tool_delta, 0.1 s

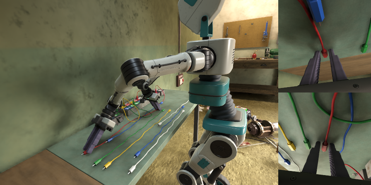R 115 433 1080, 40 82 41, -71 0 71, 22. L -273 433 615, -49 71 -51, 72 0 -70, 22. Base. Camera 450, -2 27 96, 100 7 0

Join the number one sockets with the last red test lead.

R501500501500500500478 L501500501500500500478 B500500500
